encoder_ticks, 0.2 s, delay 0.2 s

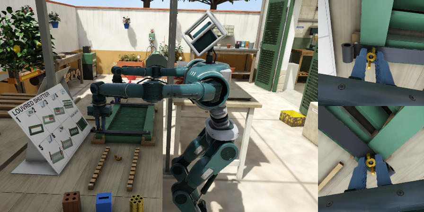R joints 82 27 -75 63 78 -97 67, 591 -197 69, 1 0 -100, 54 84 0, 17. L joints 98 32 -105 65 -80 83 -66, 587 244 68, 0 1 -100, -99 11 0, 17. Torso joints 354. Base. Camera 272 1274 569, 2 -94 -34, -100 -3 3
2981,2351,1196,2766,2937,948,2814,17,3160,2414,849,2783,1141,2993,1301,17,354,0,0,2048

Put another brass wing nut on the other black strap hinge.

2992,2353,1172,2765,2958,958,2856,41,3158,2411,853,2780,1142,2995,1258,41,354,0,0,2048
